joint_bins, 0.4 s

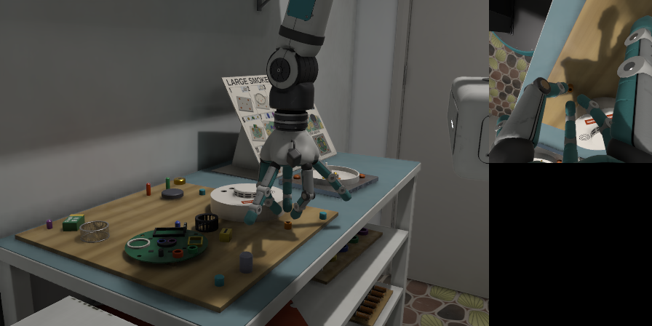R joints 17 32 132 0 16 17, 418 -105 49, 0 0 -100, 84 -55 0, 23, tips 0 -20 146, 112 -37 130, 11 16 146, -11 15 146, -112 -36 130. Torso joints 753. Base. Camera 187 655 326, 38 -90 -23, -92 -39 0

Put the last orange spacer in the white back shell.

128 132 127 128 126 128 37 128 128 128 128 128 128 128 128 128 128 128 128 128 128 128 128 128 128 128
